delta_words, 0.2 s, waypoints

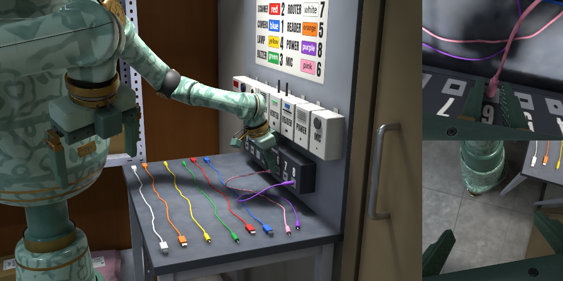R -176 229 627, -12 93 34, 72 -16 68, 110. L 175 479 1249, 33 94 10, -29 0 96, 23. Base. Camera 1394, 0 30 95, 100 2 0

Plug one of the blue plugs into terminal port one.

R right 0 tipaway 0 L left 19 up 16 near 8 cw 1 B500500500
